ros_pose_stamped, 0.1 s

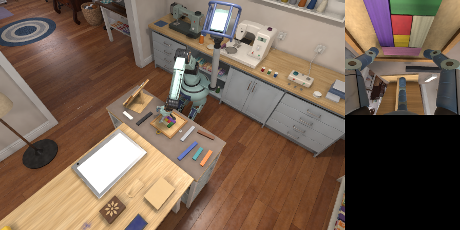R 459 86 911, 0 -45 -89, 88 -42 21, 100, tips 0 -65 147, 50 31 147, -43 25 147. Base. Camera 1125 779 2126, -47 -41 -79, -66 76 0
pose: {position: {x: 0.4588, y: 0.0859, z: 0.9110}, orientation: {x: 0.835, y: 0.499, z: -0.119, w: 0.198}}
gripper: {position: 0.0995}
thumb: {thumb_x: 0.0000, thumb_y: -0.0654, thumb_z: 0.1470}
index: {index_x: 0.0499, index_y: 0.0305, index_z: 0.1470}
middle: {middle_x: -0.0428, middle_y: 0.0246, middle_z: 0.1470}
base: {forward: 0.0000, left: 0.0000, turn_left: 0.000}

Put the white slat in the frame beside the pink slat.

pose: {position: {x: 0.4585, y: 0.0863, z: 0.9337}, orientation: {x: 0.835, y: 0.499, z: -0.119, w: 0.198}}
gripper: {position: 0.1106}
thumb: {thumb_x: 0.0000, thumb_y: -0.0640, thumb_z: 0.1465}
index: {index_x: 0.0539, index_y: 0.0315, index_z: 0.1469}
middle: {middle_x: -0.0542, middle_y: 0.0314, middle_z: 0.1470}
